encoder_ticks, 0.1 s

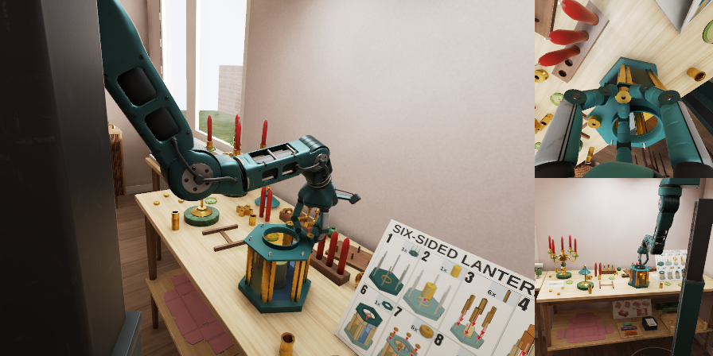R joints 70 23 79 15 -65 158, 274 -452 172, 0 1 -100, -66 76 1, 19, tips 0 -18 152, 15 8 152, -15 9 151. Torso joints 832. Base. Camera -343 -199 544, 93 -18 -33, -16 -98 9
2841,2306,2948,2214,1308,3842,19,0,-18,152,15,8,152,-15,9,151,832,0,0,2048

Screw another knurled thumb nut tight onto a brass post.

2828,2297,2965,2157,1327,3932,4,0,-3,145,-1,-3,142,0,-2,141,832,0,0,2048
